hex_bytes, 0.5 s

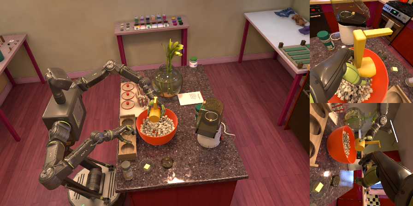R -215 1099 937, 71 70 -6, 32 -25 91, 42, tips 15 19 124, 24 75 125, 6 76 125, -10 40 66, -21 39 59. L -78 1124 1148, -23 77 -59, -97 -19 14, 67, tips 17 -6 125, 21 -88 126, 4 -89 125, -13 -90 121, -28 -85 109. Base. Camera 2267, -5 66 75, 100 7 0

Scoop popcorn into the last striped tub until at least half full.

7FE7FE8008008008008F68008008008008008008008008008008008008008008008AE699BBF6C27E5770736800800800800800800800800800800800800800800800800800800
